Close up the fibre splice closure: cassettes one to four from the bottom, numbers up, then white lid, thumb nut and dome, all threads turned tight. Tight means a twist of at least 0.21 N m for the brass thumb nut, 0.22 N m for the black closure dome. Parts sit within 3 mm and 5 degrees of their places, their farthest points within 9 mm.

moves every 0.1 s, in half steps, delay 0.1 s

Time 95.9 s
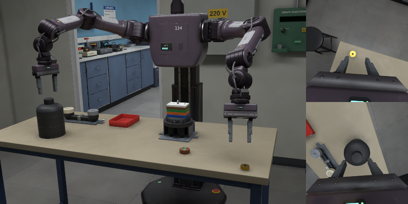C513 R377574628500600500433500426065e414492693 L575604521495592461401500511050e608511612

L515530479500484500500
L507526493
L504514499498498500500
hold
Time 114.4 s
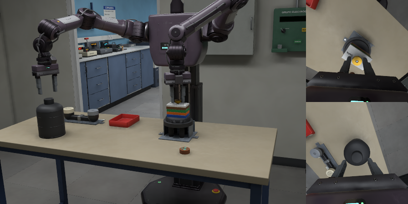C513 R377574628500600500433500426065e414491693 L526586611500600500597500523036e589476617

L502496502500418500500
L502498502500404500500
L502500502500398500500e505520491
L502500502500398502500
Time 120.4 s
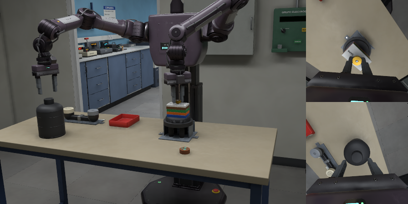C513 R377574628500600500433500426065e414491693 L526586611500600500599500515026e589475618

L504498501498540500500
L502498502498514500500
hold
hold
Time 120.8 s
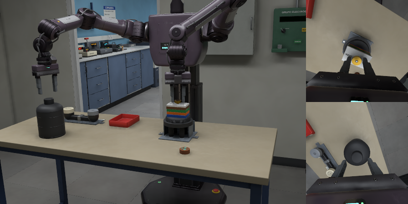C513 R377574628500600500433500426065e414491693 L526586611500600499600500497036e588474618

hold
hold
L502498502500470500500
L502498500502438500500
L502498500502416500500
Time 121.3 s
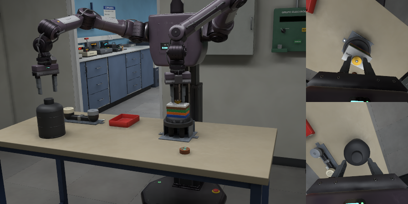C513 R377574628500600500433500426065e415491692 L526586611500600500598500520036e589475617

L504500501500402500500
L502498502498396500500
L502498502500394500500
L502500502500394500500e503520491
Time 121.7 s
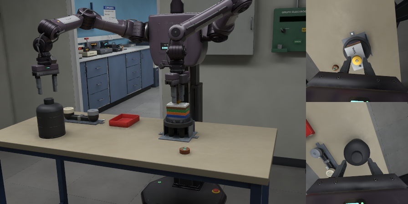C513 R377574628500600500433500426065e414491693 L526586611500600500556500583036e592481615

L502500502500394500500
L502498502500394500500
L502498502500394500500
L502500502498396500500e503518493
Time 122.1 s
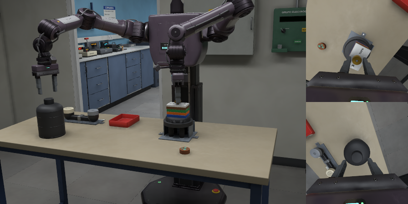C513 R377574628500600500433500426065e414491693 L526586611500600501479500598036e593485613

L502500502498396500500
L502498502500394500500
L502498502500394500500e501518494
L504500501500394500500
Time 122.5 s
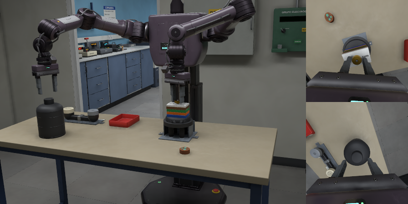C513 R377574628500600500433500426065e415491693 L526586611500600500415500552036e595489612

L502500502500394500500e499512496
L502500502500394500500e496494501
L502498502500394500500
L502498502500394500500e497512496
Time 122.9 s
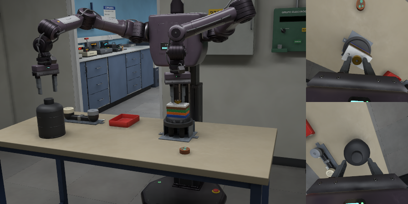C513 R377574628500600500433500426065e414491693 L526586611500600500403500475036e595490612

L504500501500394500500e494496501
L502500502500396500500
L502498502500396500500e495510497
L504498501500394500500e494496501
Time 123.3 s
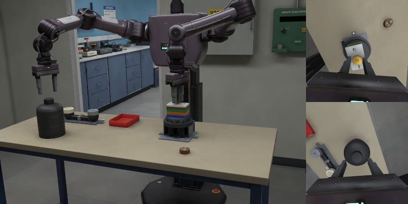C513 R377574628500600500433500426065e415491693 L526586611500600500451500413036e595491612

L502498502500394500500e494494501
L502498502500394500500
L502500502500394500500e494498499
L502500502500394500500e492492501
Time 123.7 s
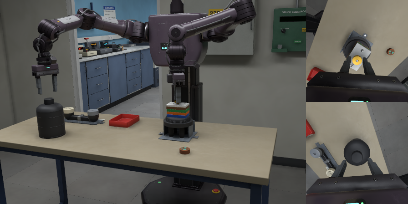C513 R377574628500600500433500426065e415491693 L526586611500600500529500404036e595490612

L502498502500396500479
L502500502500410500500
L504500499500428500500
L504500501500460500500e498502498
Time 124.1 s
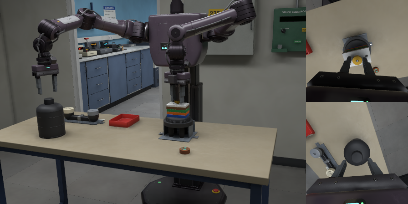C513 R377574628500600500433500426065e415491693 L526586611500600500585500447029e596493611

L502498502500492500500
L502498502500528500500
L502498502498558500500
L502498502498584500500
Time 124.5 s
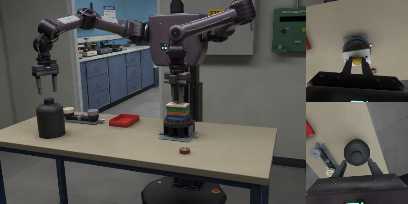C513 R377574628500600500433500426065e414491693 L526586611500600500573500431026e595491612

L502498502500600500500e491482504
L502498502500604500500
L502498502500606500500
L502498502500606500500e489480506
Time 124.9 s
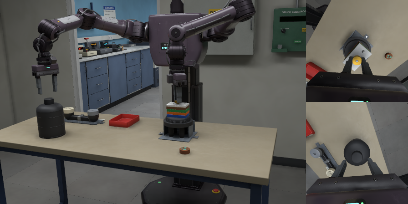C513 R377574628500600500433500426065e414491693 L526586611500600500503500400026e594488613

L502498502500606500500
L502498502500606500500
L502498502500606500500e487480506
L502498502500606500500
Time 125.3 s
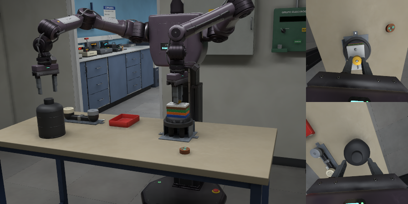C513 R377574628500600500433500426065e415491693 L526586611500600500430500429026e593483614

L502498502500606500500
L502498502500606500500e485478509
L502498502500606500500e489486504
L502498502500606500500e494500499
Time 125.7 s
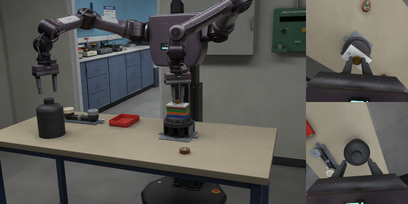C513 R377574628500600500433500426065e415491693 L526586611500600500400500502026e591479616

L502498502500606500500
L502498502500606500500e496502499
L502498502500606500500
L502498502500606500500e496504499
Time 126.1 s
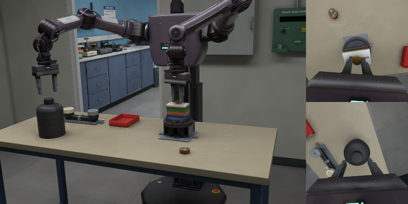C513 R377574628500600500433500426065e414491693 L526586611500600500432500573026e591478616

L502498502500606500500e497506496
L502498502500606500500
L502498502500606500500e496504499
L502498502500606500500
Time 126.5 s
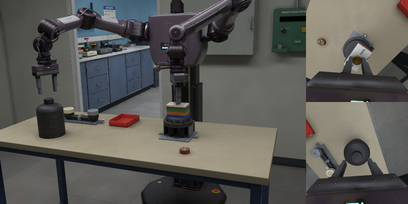C513 R377575628500600500433500426065e414491693 L526586611500600500506500600026e591479616

L502498502500606500500e496502499
L502498502500606500500e495504497
L502498502500606500500
L502498502500606500500
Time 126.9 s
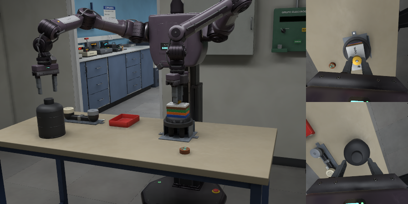C513 R377574628500600500433500426065e414491693 L526586611500600500583500556026e590478616

L502498502500604500510
L502498502500592500500
L502498502500572500500
L504498501500540500500
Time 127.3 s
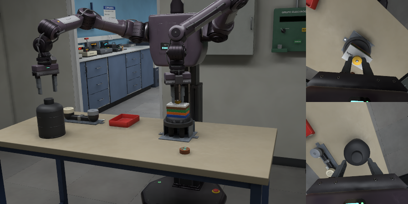C513 R377574628500600500433500426065e414491693 L525586611500600500600500501036e588475618

L504500501500514500500
L502500502500502500500
hold
L502498502
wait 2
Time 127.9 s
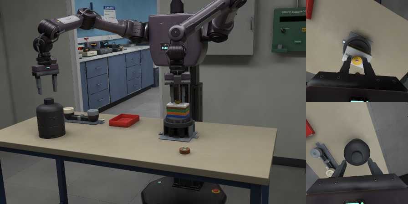C513 R377574628500600500433500426065e415491692 L526586611500600500600500495036e588474618

hold
L504498501500472500500
L504496501500442500500e501508496
L502498500500422500500
L502498500500408500500
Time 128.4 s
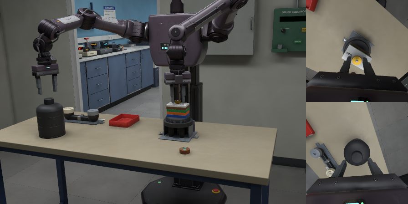C513 R377574628500600500433500426065e415491692 L526586611500600500597500524036e589476617

L502500502498402500500
L502500502498402500500
L504498501500402500500e505520491
L504498501500402500500
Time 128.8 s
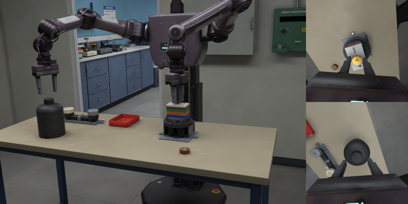C513 R377574628500600500433500426065e414491693 L526586611500600500555500583036e592481615

L502500502500402500500
L502500502500400502500e503518493
L502498502498400500500
L502498502498402500500
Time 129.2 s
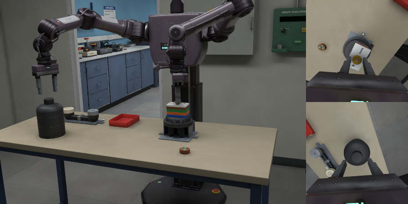C513 R377574628500600500433500426065e414491692 L526586611500600500483500598036e593484614

L502500502500402500500
L502500502500400500500
L502500502500400500500e503514495
L502498502500402500500
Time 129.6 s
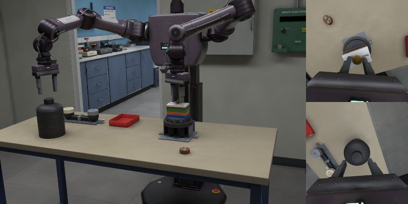C513 R377574628500600500433500426065e414491693 L526586611500600500420500560036e595489612

L502498502500402500500
L502500502498400500500e496500499
L502500502498402500500e494492501
L502498502500404500479
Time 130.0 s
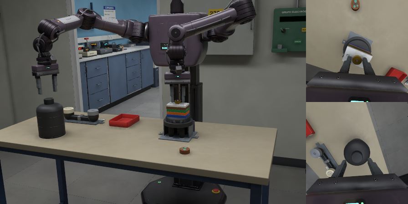C513 R377574628500600500433500426065e415491693 L526586611500600500402500479036e595489612

L502498502500416500500e499512496
L502498502500434500500e494490501
L502500502500462500500
L502500502500492500500
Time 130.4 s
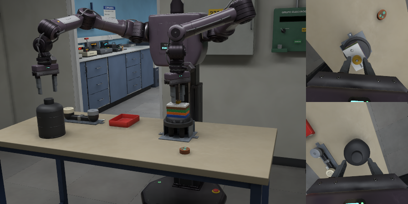C513 R377574628500600500433500426065e414491692 L526586611500600500423500437029e594489612

L502500502500528500500e496494501
L502500502500560500500
L502500502500586500500
L502500502500602500500
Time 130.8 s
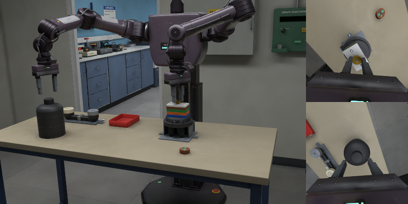C513 R377574628500600500433500426065e414491692 L526586611500600500408500462028e594487613

L502500502500608500500
L502500502500610500500
L502500502500610500500
L502500502500610500500e487482506
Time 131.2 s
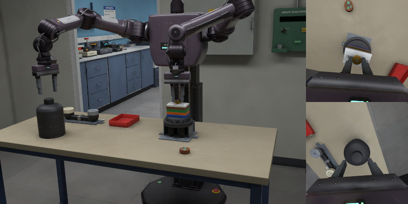C513 R377574628500600500433500426065e414491692 L526586611500600500409500542028e593484614

L504500501500610500500
L504500501500610500500e485478509
L504500501500610500500
L502500502500610500500
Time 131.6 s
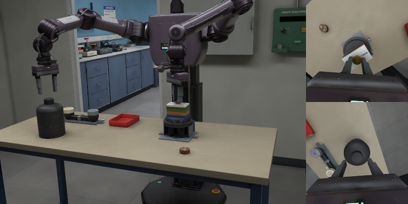C513 R377574628500600500433500426065e415491692 L526586611500600500470500595028e591479616

L502500502500608500500e494502499
L502500502500608500500e497512494
L504500501500610500500
L504500501500610500500e494502499
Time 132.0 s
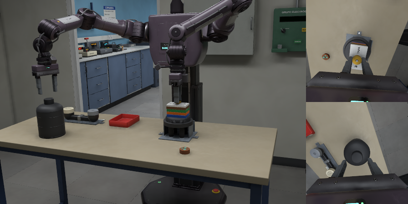C513 R377574628500600500433500426065e415491692 L526586611500600500550500586028e591478616

L504500501500610498500
L504500501500608500510
L502500502500594500508
L502500502500574498500
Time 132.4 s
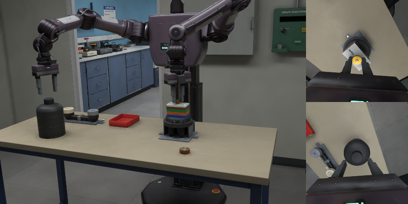C513 R377574628500600500433500426065e414491693 L526586611499600500598501522028e590476617

L504500501500542498500
hold
hold
hold
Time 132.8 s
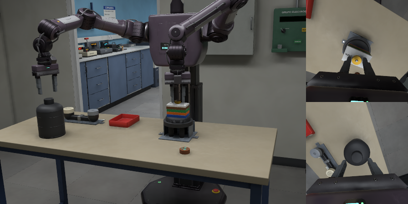C513 R377574628500600500433500426065e415491692 L526586611500600500600499496036e589475618

hold
hold
L500498502500472502500
L500498502500442502500
L502498502500420500500
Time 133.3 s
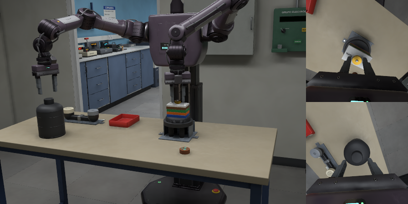C513 R377574628500600500433500426065e415491693 L526586611500600500598500518036e590477617

L502498502500406500500
L502498502500400500500
L502500502500398500500
L502500502500400500500e505516493
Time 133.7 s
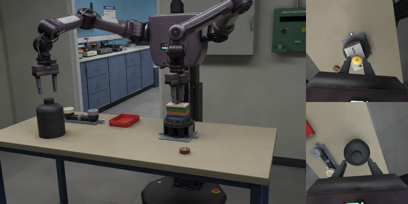C513 R377574628500600500433500426065e415491693 L526586611500600500560500580036e592482615

L502498502500400500500
L502498500498398500500
L502500502500398500500
L502500502500398500500
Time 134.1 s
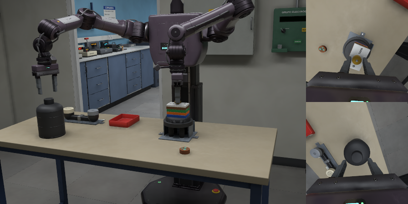C513 R377574628500600500433500426065e415491693 L526586611500600500487500599036e594486613

L504500501500398500500e503518493
L502498502500400500500
L502498502498400500500
L502500502498398500500e501516496
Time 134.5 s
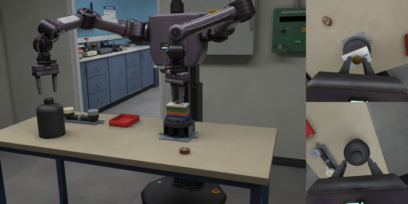C513 R377574628500600500433500426065e414491693 L525586611500600500422500562036e595490612

L502500502500398500500e498502498
L502498502500398502500e494496501
L502498502500398500500
L504500501500400500500e494502499
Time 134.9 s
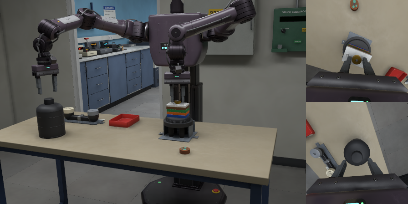C513 R377574628500600500433500426065e414491693 L526586611500600500401500489036e595491612

L502500502500400500500e494492501
L502498502500398500500
L502498502500400500479e499512496
L502500502500414500500e496494501
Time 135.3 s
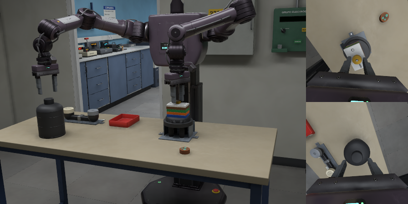C513 R377574628500600500433500426065e414491693 L526586611500600500436500423036e595491612

L502500502500432500500
L502498502500462500500e496496501
L504498501500492500500
L504498501500524500500
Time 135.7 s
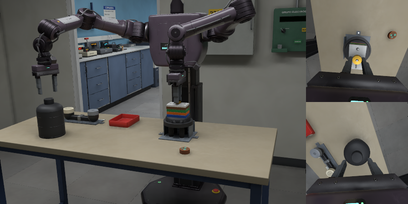C513 R377574628500600500433500426065e415492693 L526586611500600500463500407026e595489612

L502498502500552502500
L502498502500574500500
L502498502500588500500e491484504
L502498502500596500500
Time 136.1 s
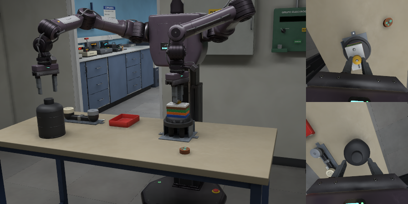C513 R377574628500600500433500426065e415491693 L526586611500600500416500446026e594487613

L502498502500596500500
L502498502500596500500
L502498502500596500500
L502498502500596500500
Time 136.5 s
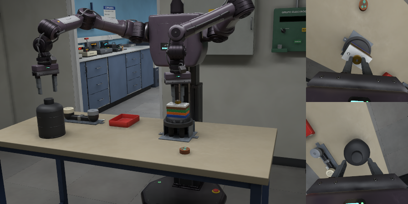C513 R377574628500600500433500426065e415492692 L526586611500600500400500507026e593484614

L502498502500592500500
L502498502500582500500
L502498502500566500500e491486504
L502498502500536500500
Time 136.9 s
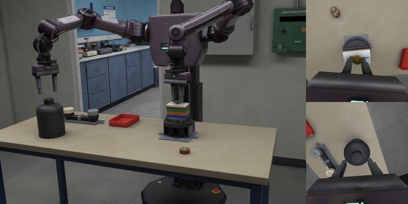C513 R377574628500600500433500426065e415491692 L526586611500600500422500563026e592481615

hold
L502498502500502500500
hold
hold
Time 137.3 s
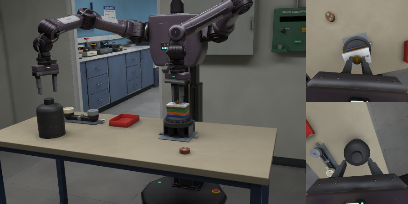C513 R377574628500600500433500426065e415491693 L526586611500600500426500567026e592481615

L502498502500520502500
L502498502500542502500
L502498502500556500500
L500498502500566500500e487484506
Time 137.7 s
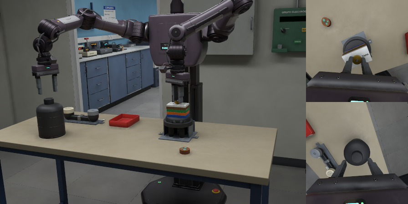C513 R377574628500600500433500426065e414491693 L526586611500600500447500584026e591480615

L500498502500572500500e492494501
L500498502500574500500e499506496
L500498502500574502500
L502498502500570502500
